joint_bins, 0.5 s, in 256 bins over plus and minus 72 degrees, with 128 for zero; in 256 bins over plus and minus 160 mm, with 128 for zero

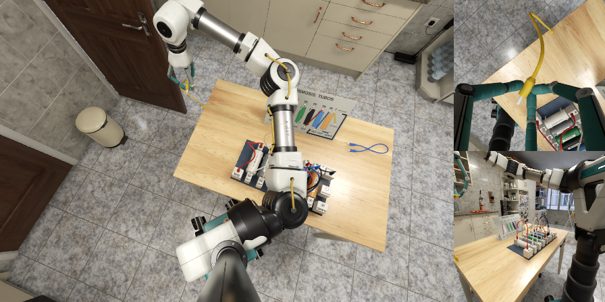R joints 107 30 -86 66 -82 106 -29, 616 -131 418, 1 0 -100, -39 -92 0, 8, tips 0 -16 199, 5 6 196, -4 6 196. Torso joints 384. Base. Camera 47 -32 1123, 32 -16 -93, -44 -90 0

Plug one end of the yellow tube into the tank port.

134 127 121 127 134 126 120 0 128 128 128 128 128 128 128 128 128 128 128 128 128
